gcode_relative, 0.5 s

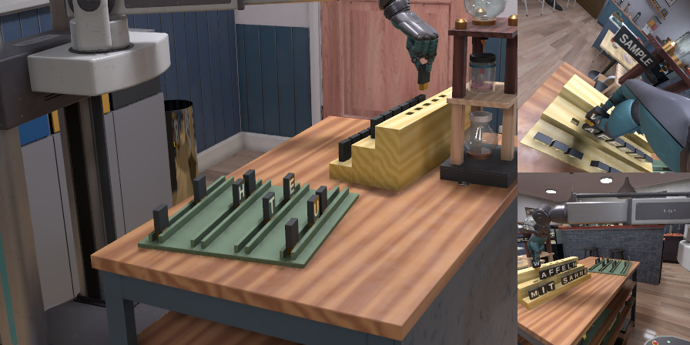R 785 278 200, 0 -1 -100, 97 -26 0, 0, tips 16 42 121, 16 65 122, 7 33 70, -8 28 64, -17 31 57. Camera 1322 -1744 664, -42 85 -33, 90 42 -5

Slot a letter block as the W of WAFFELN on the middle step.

G91 G1 X3.5 Y11.7 Z-42.5 A0.3 B-0.3 C2.3 S0.1
